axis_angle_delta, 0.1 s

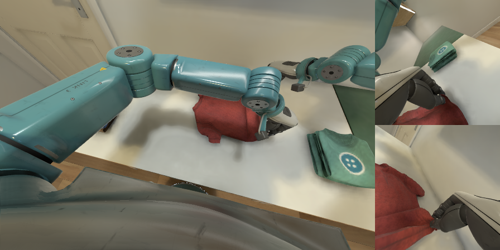R 630 -217 70, 12 8 -99, 82 56 15, 0, tips 15 40 125, 21 51 125, 4 48 126. L 409 -216 69, 2 -7 -100, -24 97 -8, 0, tips 14 -38 125, 22 -49 125, 3 -49 125. Base. Head 12 62. Camera 178 14 452, 46 10 -88, 21 -98 0

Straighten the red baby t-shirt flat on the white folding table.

right position: 0.0 -1.1 -1.0; rotation: -0.22 0.37 -0.91 3.6; thumb: 0.4 3.5 -1.8; index: -0.3 -2.2 -1.2; middle: 0.2 -1.2 -0.7
left position: 0.0 -1.1 -0.9; rotation: 0.98 0.20 -0.03 1.3; thumb: 0.6 -3.5 -1.8; index: -0.3 2.3 -1.1; middle: 0.2 1.1 -0.6
base: 0.0 0.0 0.0
